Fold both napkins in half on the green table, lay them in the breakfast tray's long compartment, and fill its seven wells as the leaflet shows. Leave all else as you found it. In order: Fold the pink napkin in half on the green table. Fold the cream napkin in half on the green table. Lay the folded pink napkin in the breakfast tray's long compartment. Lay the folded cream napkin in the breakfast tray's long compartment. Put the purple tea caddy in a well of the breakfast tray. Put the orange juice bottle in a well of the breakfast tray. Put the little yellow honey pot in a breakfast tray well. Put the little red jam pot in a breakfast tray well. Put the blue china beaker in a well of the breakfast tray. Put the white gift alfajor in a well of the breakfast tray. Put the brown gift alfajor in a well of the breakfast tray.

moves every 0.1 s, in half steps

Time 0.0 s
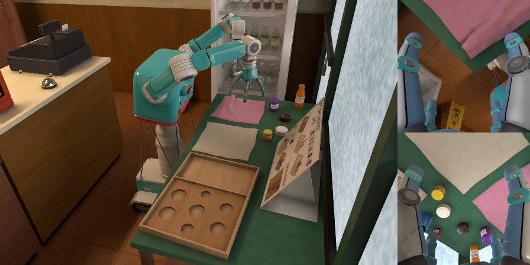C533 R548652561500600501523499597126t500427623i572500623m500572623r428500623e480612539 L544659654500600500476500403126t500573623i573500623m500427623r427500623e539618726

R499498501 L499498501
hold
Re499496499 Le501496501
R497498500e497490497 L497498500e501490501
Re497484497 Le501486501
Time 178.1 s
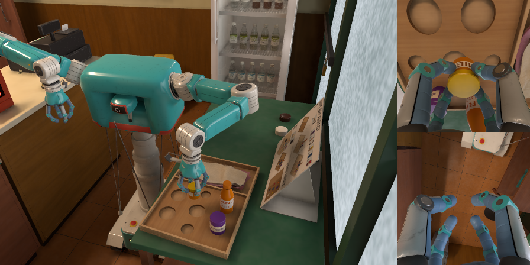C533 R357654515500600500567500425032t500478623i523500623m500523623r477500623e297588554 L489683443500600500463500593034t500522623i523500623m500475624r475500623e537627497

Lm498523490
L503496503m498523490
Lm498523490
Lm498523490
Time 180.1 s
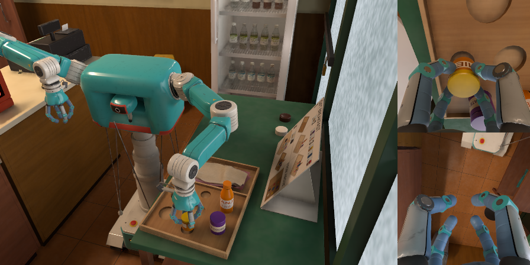C533 R358654515500600500567500425032t500478623i523500623m500523623r477500623e297588554 L484692417500600500463500593034t500522623i523500623m500475624r475500623e518636482

Lm498523490
L497500503i481500491m498523490
L494502500m498523490
L494504500m497523490
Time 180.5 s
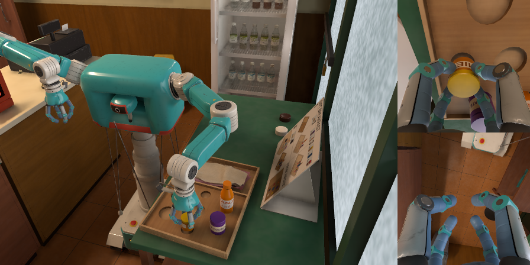C533 R358654515500600500567500425032t500478623i523500623m500523623r477500623e297589554 L483693417500600500463500593034t500522623i523500623m500475624r475500623e517636482

L496504501m497523490
L499506501m497523490
L501506501m497523490
L501506501m497523490
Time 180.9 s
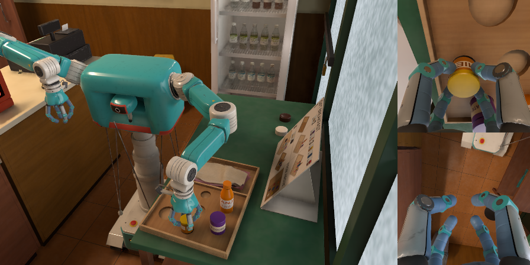C533 R358654515500600500567500425032t500478623i523500623m500523623r477500623e297589554 L483695417500600500463500593034t500522623i523500623m500475624r475500623e517637481

L500506503m497523490
L500508503m497523490
L501508501m497523490
L500506500m497523490
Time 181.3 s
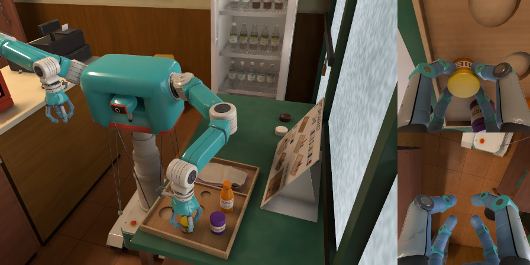C533 R358654515500600500567500425032t500478623i523500623m500523623r477500623e297589554 L483697417500600500463500593034t500522623i523500623m500475624r475500623e517638481

R500496503 L499506501m497523490
L499506501m497523490
R501498501 L501496501m497522490
Lm497523490
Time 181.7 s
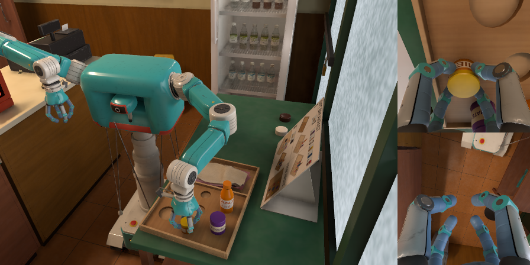C533 R358654515500600500567500425032t500478623i523500623m500523623r477500623e297588554 L483698417500600500463500593034t500522623i523500622m500475624r475500623e517639481

Lm497523490
Lm497522490
Lm497523490
Lm497523490
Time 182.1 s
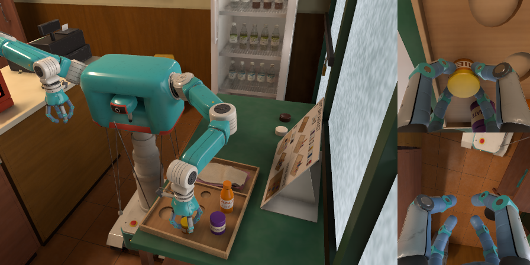C533 R358654515500600500567500425032t500478623i523500623m500523623r477500623e297589554 L483698417500600500463500593034t500522623i523500622m500475624r475500623e517639481

L499498501t500486494i484500493m497519492r518500493
Lt500494498i493500498m499508498r508500498
Lt500501500i501500500m500499500r499500500
Lt500502500i502500500m500498500r498500500
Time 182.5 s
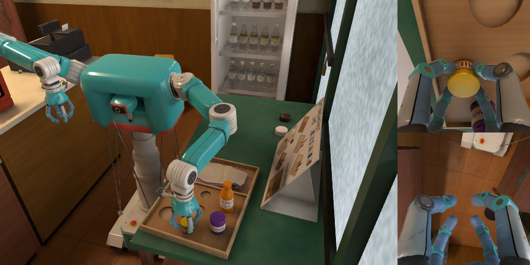C533 R358654515500600500567500425032t500478623i523500623m500523623r477500623e297588554 L483698417500600500463500593036t500523624i524500623m500474624r474500623e517639481

Lt500503500i503500500m500497500r497500500
Lt500504500i504500500m500497500r497500500
Lt500505500i504500500m500497500r496500500
Lm500498499r499500500
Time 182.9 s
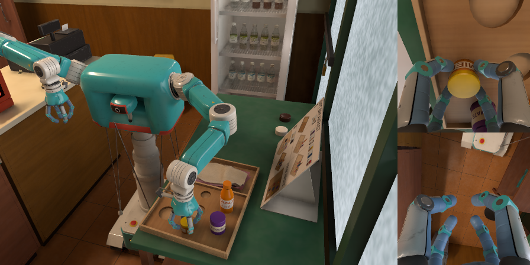C533 R358654515500600500567500425032t500478623i523500623m500523623r477500623e297589554 L483698417500600500463500593044t500528624i528500623m500471624r470500623e517639481

L501496501m500500499
Lt500500499
Lt500501499i502500500m500499500r499500500
L501494501t500503500i504500500m500497500r497500500
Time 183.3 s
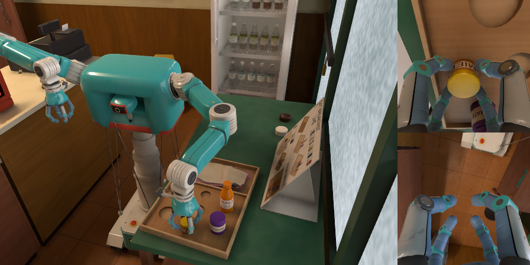C533 R358654515500600500567500425032t500478623i523500623m500523623r477500623e297589554 L483698417500600500463500593046t500530623i529500623m500470623r470500623e517639481

L501490501t500503500
L500482503
L500472503500498500500t500502500i502500500m500498500r498500500
L502454509500496500500m500498500
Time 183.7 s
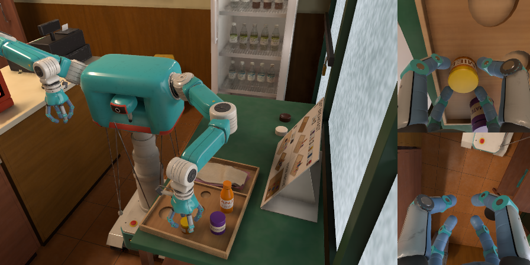C533 R358654515500600500567500425032t500478623i523500623m500523623r477500623e297589554 L483695417500600500463500593052t500533623i533500623m500468623r467500623e517637481

L505438517500494500500
L513442547500488500500
L524460581500480500500
L532474601500476500500
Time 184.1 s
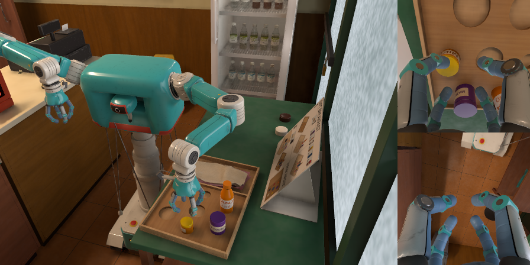C533 R358654515500600500567500425032t500478623i523500623m500523623r477500623e297589554 L486684427500600500454500589054t500534623i534500623m500466623r466500623e526631488

L532476604500476500500
L540476598500476500500
L551476592500476500500
L567476580501474499500
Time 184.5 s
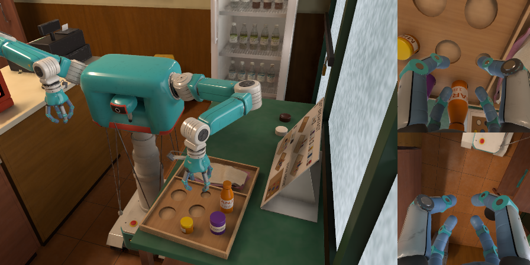C533 R358654515500600500567500425032t500478623i523500623m500523623r477500623e297589554 L494680448500600499439501579054t500534623i534500623m500466623r466500623e542625503

L580474565503474500500
L591474544501474501500
L599476526500476500500
L606478512500476500500
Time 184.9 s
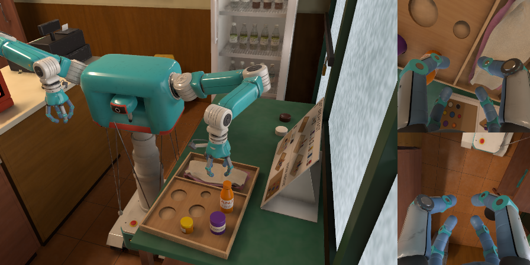C533 R358654515500600500567500425032t500478623i523500623m500523623r477500623e297589554 L513675458500600500425500566054t500534623i534500623m500466623r466500623e551618521

L606482507500476500500
L596508505500474500500
L582542504501472499500
L552564501501474499500
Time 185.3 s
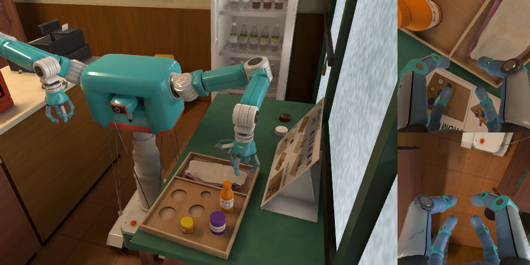C533 R358654515500600500567500425032t500478623i523500623m500523623r477500623e297589554 L534677459500600500413500550054t500534623i534500623m500466623r466500623e553615529

L521570500500480500500
L504556502500488500500
L500536503499492499500
L499516501
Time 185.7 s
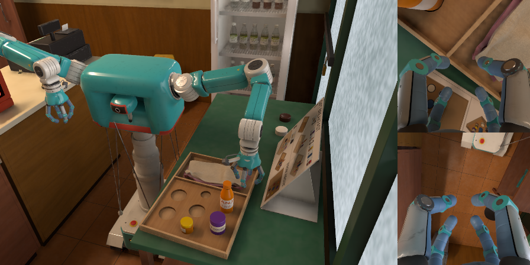C533 R358654515500600500567500425032t500478623i523500623m500523623r477500623e297589554 L537690459500600500408500540054t500534623i534500623m500466623r466500623e553617527

hold
hold
hold
B495500507
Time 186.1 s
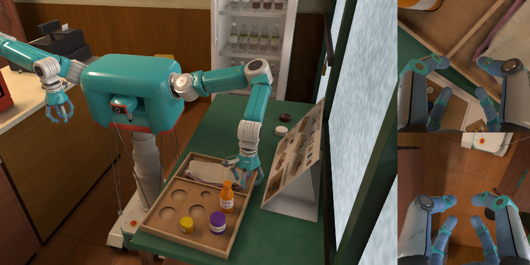C533 R358654515500600500567500425032t500478623i523500623m500523623r477500623e297589554 L537691459500600500408500540054t500534623i534500623m500466623r466500623e553617527

B484500522
L504496507 B473499540
B464500552
R501496501 L504498504 B460501560
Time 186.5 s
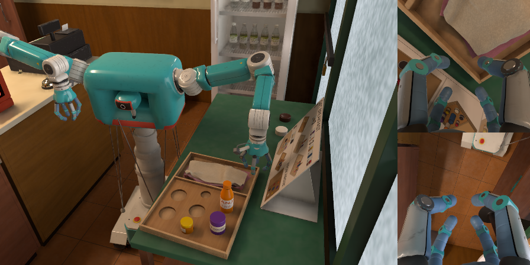C533 R366654521500600500573500432032t500478623i523500623m500523623r477500623e302588554 L549690482501600500405501531054t500534623i534500623m500466623r466500623e559617551

B460502566
B465503566
R501498501 B473504556
B485505544
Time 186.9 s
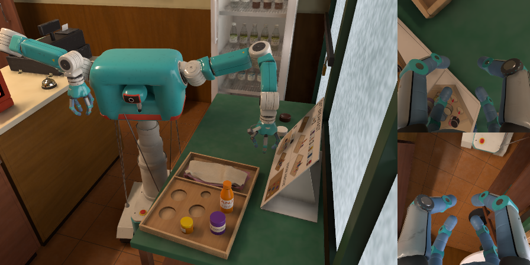C533 R376654529500600500581500441032t500478623i523500623m500523623r477500623e309588554 L563690514500600500402500519054t500534623i534500623m500466623r466500623e564617583

R500500497
L499500496
R494498500 L494496497
hold
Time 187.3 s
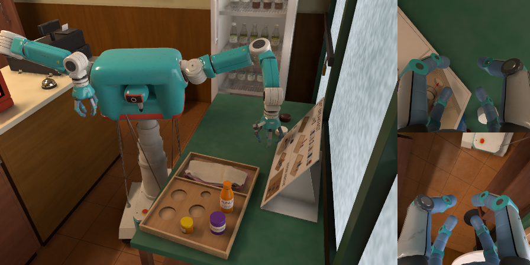C533 R380654527500600500584501446032t500478623i523500623m500523623r477500623e312589550 L568691521500600500401500514054t500534623i534500623m500466623r466500623e565617591

hold
hold
L500496500 B500500500
L500488503
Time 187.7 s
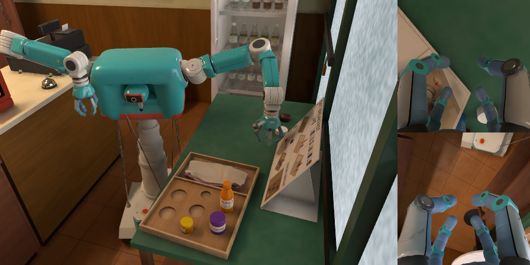C533 R380654528500600500584500446032t500478623i523500623m500523623r477500623e311589550 L568691522500600500401500514054t500534623i534500623m500466623r466500623e565617592

L503476506
L508460512
L516450526
L531462553
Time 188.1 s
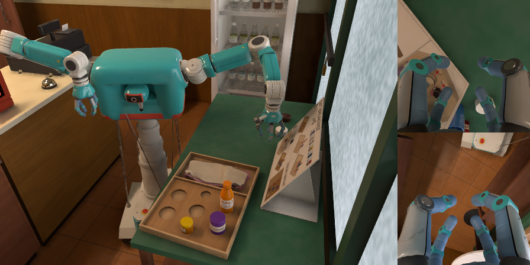C533 R380654528500600500584500446032t500478623i523500623m500523623r477500623e312589550 L570683525501600500401501514054t500534623i534500623m500466623r466500623e564614596

L547480576
L555494585
L558500582
L563502578
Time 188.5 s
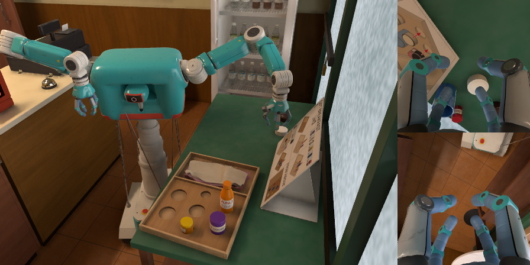C533 R380654528500600500584500446032t500478623i523500623m500523623r477500623e312589550 L581682541501600500401501514054t500534623i534500623m500466623r466500623e561607608

L570502574
L577500568501500501500
L582500561
L587502551e507514499
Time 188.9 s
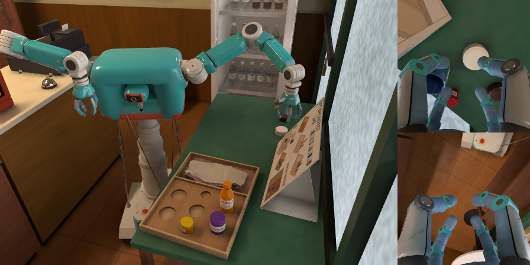C533 R380654528500600500584500446032t500478623i523500623m500523623r477500623e312589550 L595682554500600500401500514054t500534623i534500623m500466623r466500623e559605613

L590502543
L593502537
L592504533
L578512527
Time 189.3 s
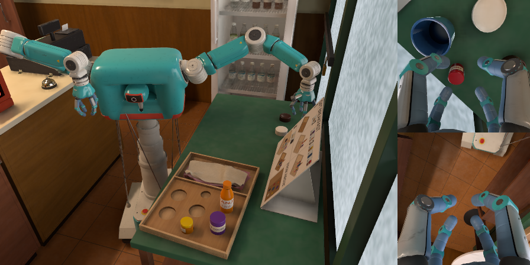C533 R380654528500600500584500446032t500478623i523500623m500523623r477500623e311589550 L617683565500600500401500514054t500534623i534500623m500466623r466500623e562610608

L558518520
L533520513
L514520506
L503512503
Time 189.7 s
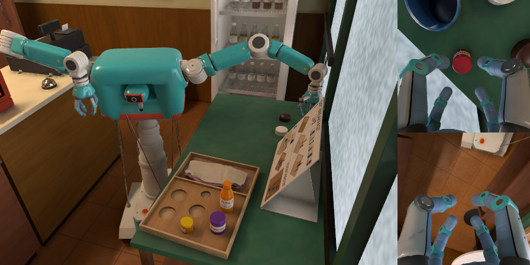C533 R380654528500600500584500446032t500478623i523500623m500523623r477500623e311589550 L625688567500600500401500514054t500534623i534500623m500466623r466500623e564614602

hold
hold
hold
hold
